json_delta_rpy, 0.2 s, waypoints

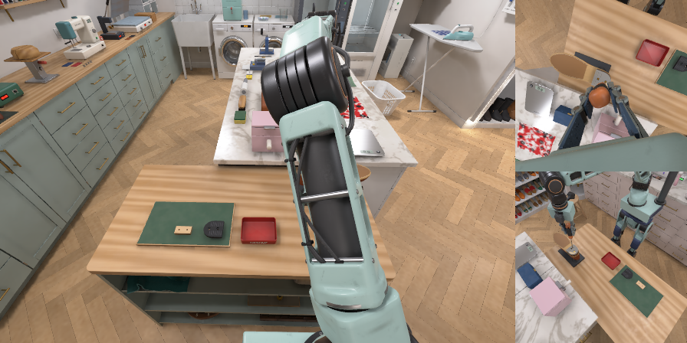R 625 -39 358, -2 -12 -99, -58 81 -9, 32. Base. Camera 2 136 765, 72 1 -69, 2 -100 0

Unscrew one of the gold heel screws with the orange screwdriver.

{"arm": {"position": {"x": -0.2, "y": -0.3, "z": 0.5}, "rotation": {"roll": -0.1, "pitch": 0.0, "yaw": 0.1}, "grip": 0.00}, "base": {"forward": 0.0, "left": 0.2, "turn_left": 0.0}}
